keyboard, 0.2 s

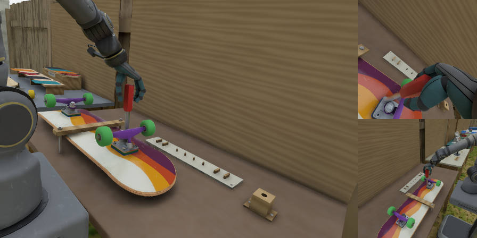R -140 142 651, 0 100 -1, 79 1 61, 38, tips 13 14 104, 18 65 105, 3 65 105. Base. Camera 377, 4 28 96, 99 -14 0

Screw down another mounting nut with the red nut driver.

> a1 f1 q18
